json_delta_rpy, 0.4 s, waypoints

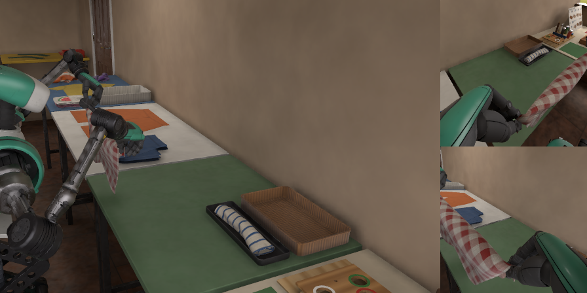R 403 -263 301, -3 50 -87, 87 43 22, 0, tips 14 42 126, 20 53 126, 4 51 126, -12 47 122, -28 49 109. L 403 217 324, -36 -48 -80, -89 42 15, 0, tips 16 -43 124, 25 -52 126, 5 -47 125, -13 -47 122, -28 -49 109. Base. Camera 68 -1526 768, 44 83 -33, 89 -46 3

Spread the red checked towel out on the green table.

{"right": {"position": {"x": -4.7, "y": -5.6, "z": 7.7}, "rotation": {"roll": -2.3, "pitch": -0.9, "yaw": 0.5}, "thumb": {"thumb_x": 4.8, "thumb_y": 30.5, "thumb_z": -13.6}, "index": {"index_x": 0.0, "index_y": -19.8, "index_z": -8.4}, "middle": {"middle_x": 0.6, "middle_y": -9.0, "middle_z": -4.6}, "ring": {"ring_x": 0.0, "ring_y": 0.4, "ring_z": 0.0}, "little": {"little_x": 0.0, "little_y": 0.7, "little_z": 0.0}}, "left": {"position": {"x": -0.7, "y": -1.1, "z": -13.1}, "rotation": {"roll": 0.5, "pitch": 0.2, "yaw": -2.0}, "thumb": {"thumb_x": 2.3, "thumb_y": -26.8, "thumb_z": -12.6}, "index": {"index_x": -5.6, "index_y": 17.4, "index_z": -7.6}, "middle": {"middle_x": -0.1, "middle_y": 6.2, "middle_z": -3.6}, "ring": {"ring_x": 0.0, "ring_y": -0.5, "ring_z": 0.0}, "little": {"little_x": 0.0, "little_y": -0.2, "little_z": 0.0}}}
